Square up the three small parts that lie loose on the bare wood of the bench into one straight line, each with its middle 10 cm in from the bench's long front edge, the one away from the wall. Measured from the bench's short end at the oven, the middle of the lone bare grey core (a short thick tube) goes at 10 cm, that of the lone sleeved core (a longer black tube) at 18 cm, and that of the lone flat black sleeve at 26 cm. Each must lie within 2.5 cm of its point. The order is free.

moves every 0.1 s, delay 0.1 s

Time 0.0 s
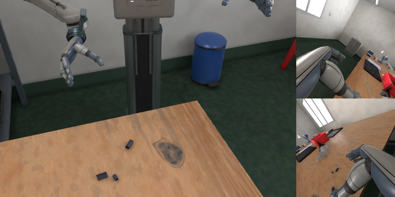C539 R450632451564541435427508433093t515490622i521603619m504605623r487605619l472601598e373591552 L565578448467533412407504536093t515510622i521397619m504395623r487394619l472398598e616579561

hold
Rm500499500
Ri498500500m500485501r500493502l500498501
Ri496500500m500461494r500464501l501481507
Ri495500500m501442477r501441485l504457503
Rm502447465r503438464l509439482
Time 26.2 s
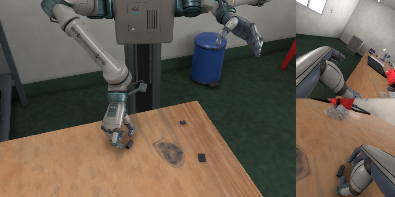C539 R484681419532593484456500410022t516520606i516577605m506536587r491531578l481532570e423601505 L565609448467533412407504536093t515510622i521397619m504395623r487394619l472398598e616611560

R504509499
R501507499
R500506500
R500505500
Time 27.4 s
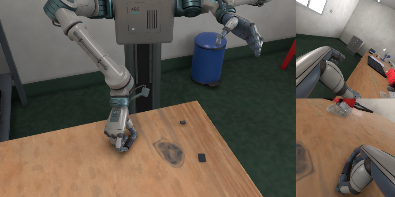C539 R486684418533594486458502409013t517525604i517571604m506536587r491531578l481532570e424603504 L565609448467533412407504536093t515510622i521397619m504395623r487394619l472398598e616611561

Rt500502500i500496501
Rt500499500i499500500
Rt500501499i500497499m500499498r500499497l501500498
Rm500498496r500499496l502499496
Rt500503499r500499496
Ri500497500m500498496r500499496l502499496
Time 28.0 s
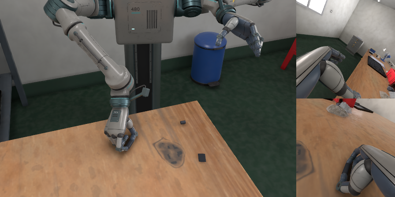C539 R486684418533594486458502409011t517526604i517569604m506534583r492531575l483531567e424603504 L565609448467533412407504536093t515510622i521397619m504395623r487394619l472398598e616611561

Rm501498496r500499496l501500497
Rm501499496r500499496l501500497
Rm500499496r500499496l501500498
Rr500499496l501500498
Rm500500497
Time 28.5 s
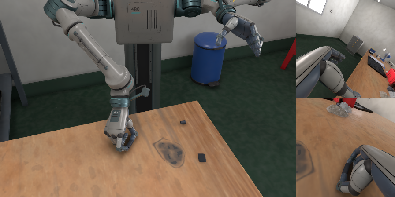C539 R486684418533594486458502409010t517526604i517569604m507533578r492529570l483530562e424603504 L565609448467533412407504536093t515510622i521397619m504395623r487394619l472398598e616611560

R500502501
R500499501
R500495501
R500489500r500501498
R500484500m500500501r500501499l500501501
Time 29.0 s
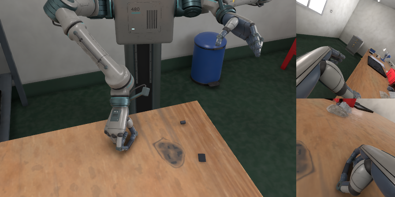C539 R486683418533594487458502409010t517526604i517569605m507533576r492529569l483530561e424602505 L565609448467533412407504536093t515510622i521397619m504395623r487394619l472398598e616611560

R500489500l500501502
Rr499500500
Rm500501501
hold
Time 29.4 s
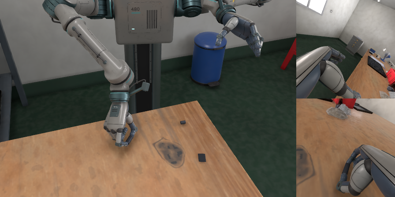C539 R486679418533594487458502409010t517526604i517569605m507533577r492530570l482531562e423600505 L565609448467533412407504536093t515510622i521397619m504395623r487394619l472398598e616611560

R501499500
R505495501500497500500
R512491501499493500500
R522489502499489499500
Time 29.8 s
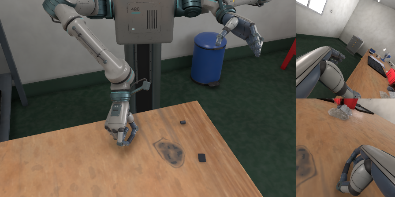C539 R488677419533594488463502407010t517526604i517569605m507534578r491530570l482531562e424600505 L565609448467533412407504536093t515510622i521397619m504395623r487394619l472398598e616611560

R532490503499486499500
R539493504499483500500
R544495505499482500500
R548497505499481499500
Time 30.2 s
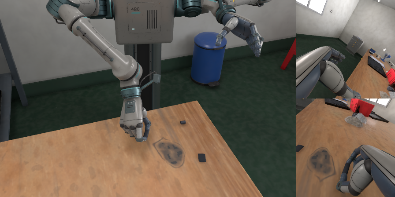C539 R504674421536593496486501401010t517526604i517569605m507534578r491530570l482531562e428602503 L565609448467533412407504536093t515510622i521397619m504395623r487394619l472398598e616611560

R548500505499481499500
R548503504499481499500
R547507504499482499500
R542512504499484499500
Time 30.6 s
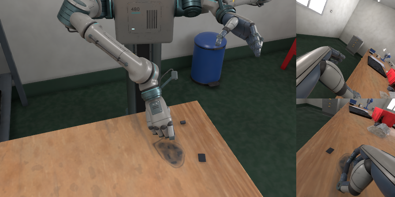C539 R525675423537593505514500401010t517526604i517569605m507534578r491530570l482531562e438609499 L565609448467533412407504536093t515510622i521397619m504395623r487394619l472398598e616611560

R535516504499486499500
R524518503499490500500i501496499r500500499
R513518501499495500500t501503499m500500499r500500498l501500500
R506514500
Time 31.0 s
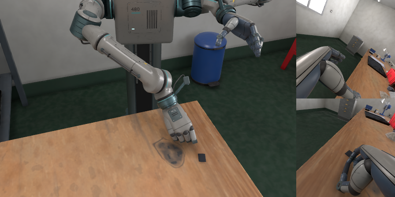C539 R537682425535593510529499404010t517526604i518569605m507534577r492530570l482531562e446618497 L565609448467533412407504536093t515510622i521397619m504395623r487394619l472398598e616611560

R502508500t500502500i500497499r500500499l501500501
R500503500m500500501
hold
R499502500
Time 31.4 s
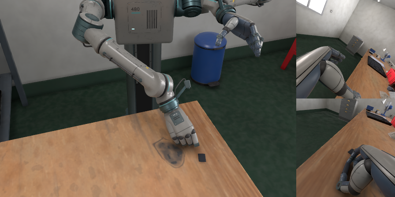C539 R537684425536593510529499404010t517526604i517569605m507534577r492530570l482531562e446619497 L565609448467533412407504536093t515510622i521397619m504395623r487394619l472398598e616611560

hold
Ri500498499
Rt500501500i500499500r500500499
Rt500499500i500501500r500500499l500500499
Rt500496501i500503500r499500500l500500499
